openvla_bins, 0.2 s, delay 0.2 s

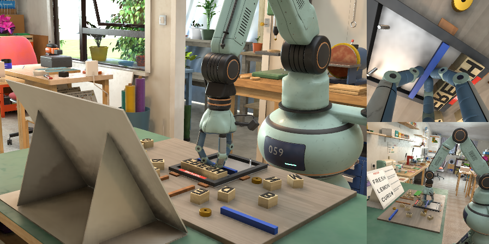R 85 110 1190, -3 97 24, -72 15 -67, 12, tips 0 -16 147, 9 8 145, -11 8 145. Base. Camera 412, 2 -97 -23

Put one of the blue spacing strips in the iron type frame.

128 128 128 128 128 128 36 128 126 128 130 129 128 126 129 128 128 128 128
